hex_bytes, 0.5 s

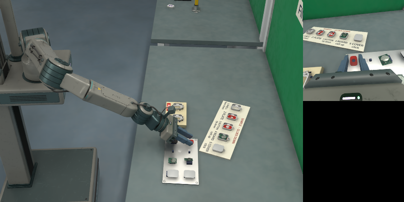R 147 1073 1188, 83 55 -6, -7 0 -100, 31. Camera 1101, 0 60 80, 100 0 0

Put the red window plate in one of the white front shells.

8077FB7FE7FD800800D0E
